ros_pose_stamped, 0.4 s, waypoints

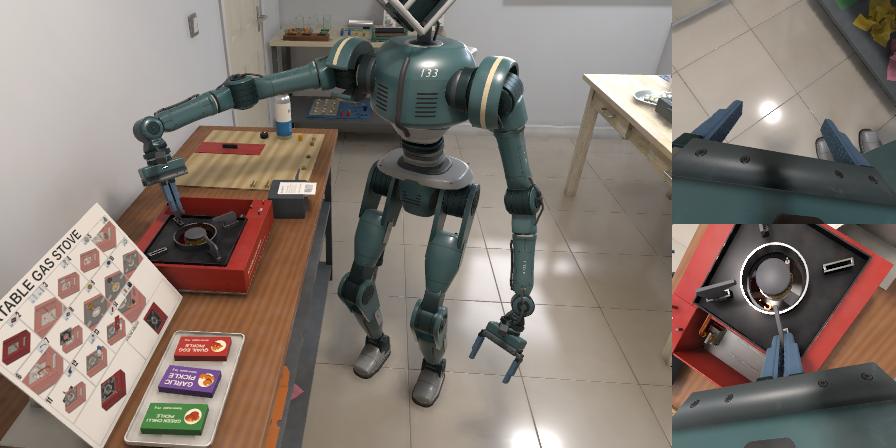R 577 -437 939, 12 39 -92, 95 -30 0, 4. L 224 370 468, 51 -17 -84, -35 -94 -2, 110. Base. Camera 1339 557 1618, -71 -46 -53, -54 84 -1
right_pose: {position: {x: 0.5769, y: -0.4373, z: 0.9389}, orientation: {x: -0.789, y: -0.578, z: -0.166, w: 0.122}}
right_gripper: {position: 0.0038}
left_pose: {position: {x: 0.2240, y: 0.3700, z: 0.4676}, orientation: {x: 0.945, y: -0.172, z: 0.276, w: 0.038}}
left_gripper: {position: 0.1100}
base: {forward: 0.0000, left: 0.0000, turn_left: 0.000}

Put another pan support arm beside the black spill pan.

right_pose: {position: {x: 0.5783, y: -0.4372, z: 0.9326}, orientation: {x: -0.800, y: -0.582, z: -0.121, w: 0.085}}
right_gripper: {position: 0.0000}
left_pose: {position: {x: 0.2237, y: 0.3699, z: 0.4674}, orientation: {x: 0.945, y: -0.172, z: 0.276, w: 0.038}}
base: {forward: -0.0002, left: -0.0001, turn_left: 0.000}
